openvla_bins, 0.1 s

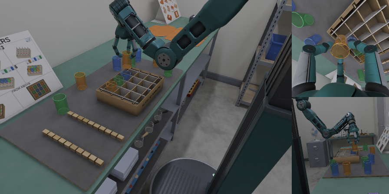R -95 -213 923, -4 75 66, -21 64 -74, 44, tips 0 -31 152, 27 16 152, -25 14 152. Base. Camera 569, 5 -79 -61

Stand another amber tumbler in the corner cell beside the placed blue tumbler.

134 128 128 128 128 128 50 128 128 128 128 128 128 128 128 128 128 128 128
